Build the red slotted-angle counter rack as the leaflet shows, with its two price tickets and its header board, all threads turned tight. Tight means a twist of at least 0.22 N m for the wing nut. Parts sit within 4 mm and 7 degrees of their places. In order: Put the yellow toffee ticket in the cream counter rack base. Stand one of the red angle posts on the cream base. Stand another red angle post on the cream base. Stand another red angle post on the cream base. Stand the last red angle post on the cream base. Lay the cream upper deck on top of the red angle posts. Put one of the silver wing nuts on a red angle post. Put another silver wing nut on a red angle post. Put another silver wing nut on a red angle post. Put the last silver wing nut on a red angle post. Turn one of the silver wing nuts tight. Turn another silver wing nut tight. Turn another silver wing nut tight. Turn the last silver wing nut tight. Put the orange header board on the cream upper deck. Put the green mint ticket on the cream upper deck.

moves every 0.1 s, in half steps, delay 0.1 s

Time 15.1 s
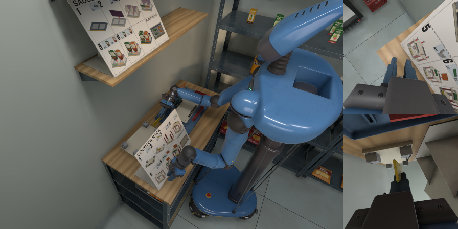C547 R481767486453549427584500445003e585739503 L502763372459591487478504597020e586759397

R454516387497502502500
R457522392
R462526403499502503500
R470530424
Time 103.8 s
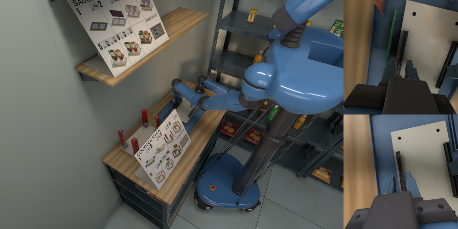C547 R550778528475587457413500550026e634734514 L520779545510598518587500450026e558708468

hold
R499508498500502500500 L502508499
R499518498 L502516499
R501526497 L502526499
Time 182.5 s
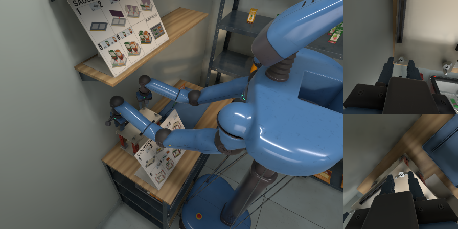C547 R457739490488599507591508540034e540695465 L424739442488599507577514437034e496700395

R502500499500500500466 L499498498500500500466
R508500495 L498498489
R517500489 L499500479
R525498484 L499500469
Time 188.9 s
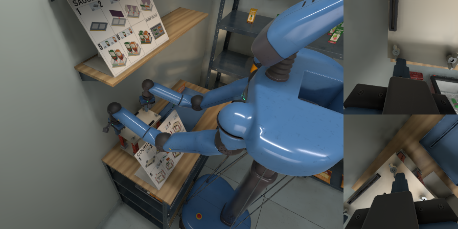C547 R458743484489599508591507540000e543700462 L419744438489599507577513437000e494699392

R447500491 L469498544
R463500519 L497500540
R480500544 L530502535
R489498553 L543502537
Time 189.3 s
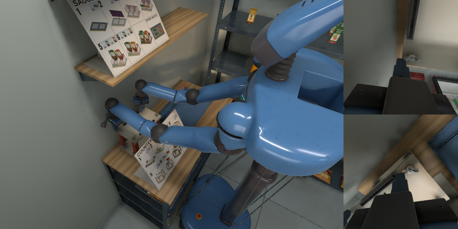C547 R451744489489599507591507540000e536688464 L420743445488599507577514438000e492694397

R488498548 L540500536
R498498530 L529500519
R510496512 L515498497
R507484500 L503484491
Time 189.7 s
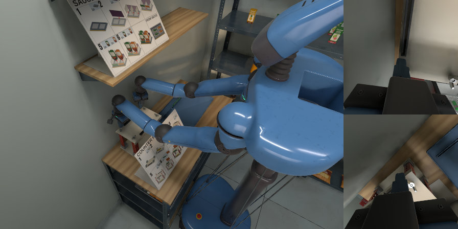C547 R451743495488599507591508540000e534684468 L425743449488599507577514437000e496697398

R503470493500500500523 L497470492500500500523
R519470481 L494470473
R539484472 L497484454
R534496478 L499494465
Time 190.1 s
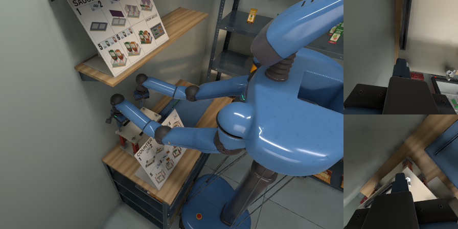C547 R455738492488599507591508540012e538692466 L424739444488599507577514437013e496698395

hold
L499500498
hold
hold
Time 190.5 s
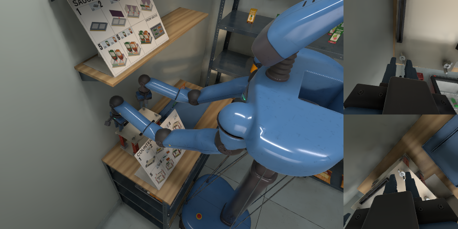C547 R456739491488599507591508540023e539694466 L424738442488599507577514437023e496699395

hold
hold
hold
hold
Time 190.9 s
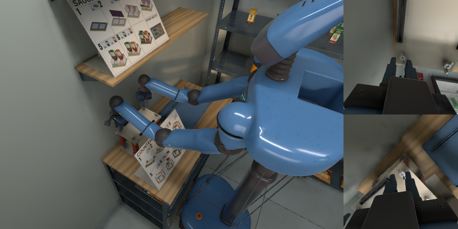C547 R456738490488599507591508540023e539694466 L424738442488599507577514437023e496699395

R502504499505464497500 L503506501505464497500
R504508500510428493500 L503510501508426495500
R503506498512410492500 L503508501512406492500
R502502499512400492500 L503502501512398492500
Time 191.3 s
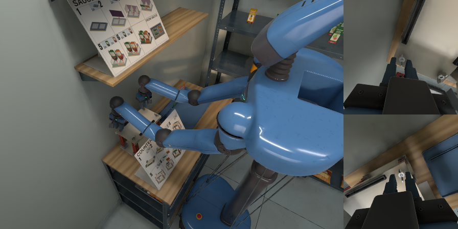C547 R457740490489599508557500582023e540694465 L424740442488599508599512489023e496700394

R502498499512396492500 L502498499512394492500
R503498501512396492500 L502498499513392491500
R500500500512396492500 L500498500513392491500
R500500500512396492500 L500500500512392492500
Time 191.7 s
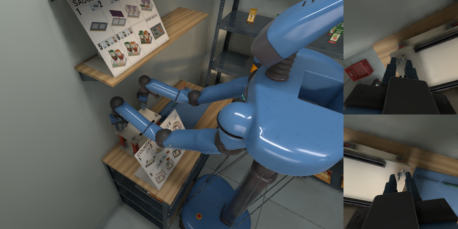C547 R457740490488599507482491598023e540695465 L424740442488599507576504565023e496700394

R500498500512396492500 L500500500512392492500
R500498500512396492500 L502500499513394491500
R500498500513396491500 L502498499515394493500
R502500499515396493500 L500498500512392492500
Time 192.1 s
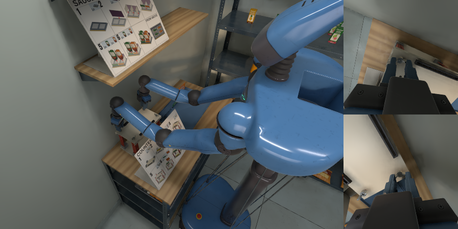C547 R457739490489599508417486555023e540694465 L424740442488599508505493600023e496700394

R502500499512396492500 L500500500512392492500
R500500500512396492500 L500498500513392491500
R500498500512396492500 L502498499513394491500
R502500499512396492500 L500500500512394492500
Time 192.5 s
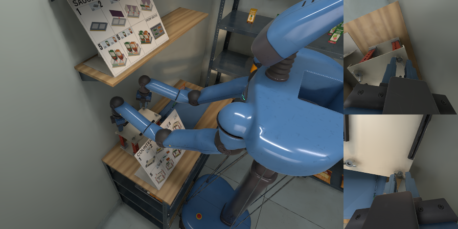C547 R457740490488599507403490478023e540695465 L424740442489599507430487571023e496700394

R500498500512396492500 L500500500512392492500
R500500500513404494500 L500498500513400494500
R500502500508440497500 L502502499508438497500
R502508499 L502508499503478498500
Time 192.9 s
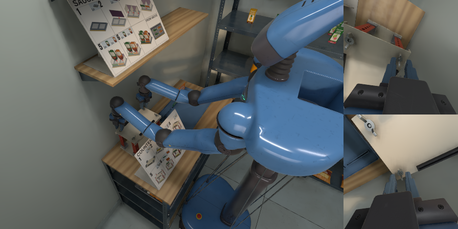C547 R457740490488599507430497429023e540695465 L424740442488599507403487519023e496700394

R501514502 L500514500
R500520500500506500489 L500518500498506501489
R500512500497536502500 L500514500495538503500
R502504499492570505500 L502506499492574505500
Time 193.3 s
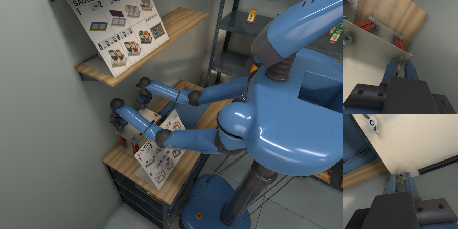C547 R457743490488599508422496438023e540696465 L424743442488599507406487531023e497701394

R502500499488592508500 L502500499488596508500
R502498499488602508500 L502498499488606508500
R500498500488606508500 L500498500488610508500
R500500500487608509500 L500500500487610509500
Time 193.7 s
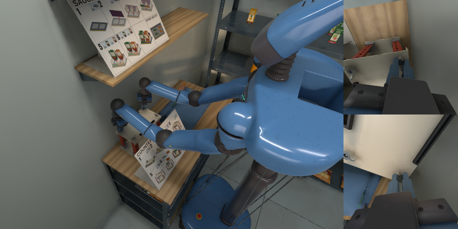C547 R457743490488599508401487508012e540696465 L424743442488599508455488589012e497701394

R500500500487608509500 L500500500487610509500
R500500500487608509500 L502500499487610509500
R500498500487606509500 L502500499487610509500
R502498499487606509500 L502500499487610509500
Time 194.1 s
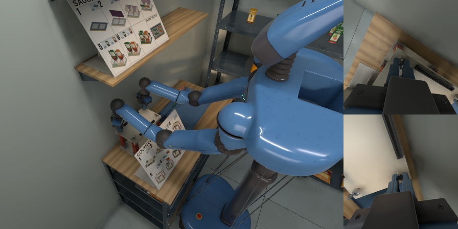C547 R457743490488599508447487584012e540696465 L424744442488599508546499589012e497701394

R502500499487608509500 L500500500487610509500
R500500500487608506500 L500500500487610509500
R500500500487608506500 L500500500487610509500
R500500500487606509500 L500498500487610509500
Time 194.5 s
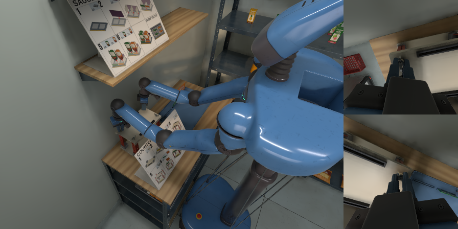C547 R457743490489599508516494599012e540695465 L424744442488599508593509535012e497701394

R500498500488606510500 L500498500487610509500
R500498500487608509500 L500498500487612509500
R500498500487608509500 L502500499487612509500
R500500500488608508500 L502500499487610509500
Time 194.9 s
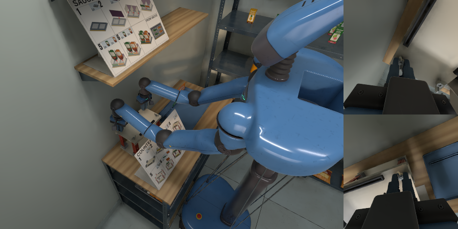C547 R457743490488599507583506556012e540695465 L424744442488599508587514453012e497701394

R500500500488608508500 L500500500487610509500
R502500499487608509500 L500500500487610509500
R502498499487606509500 L500500500487610509500
R500500500487606509500 L500500500487604509500
